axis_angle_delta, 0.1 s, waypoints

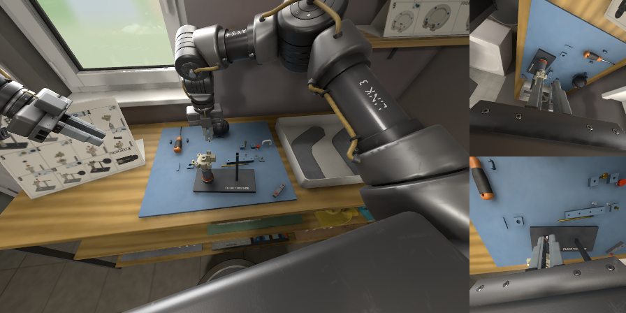R 568 -49 1003, -1 0 -100, -8 -100 0, 8. L 505 233 1127, 0 -56 -83, 100 0 0, 18. Base. Head -16 50. Camera 125 -21 1399, 62 -18 -76, -28 -96 0

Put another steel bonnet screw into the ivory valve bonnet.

right position: -4.3 4.2 0.5; rotation: 0.23 -0.04 0.97 1.1; gripper: 0.0
left position: 0.0 0.0 0.1; rotation: 0.06 -0.50 -0.86 0.7
base: 0.0 0.0 0.0
head: 0.6 0.0
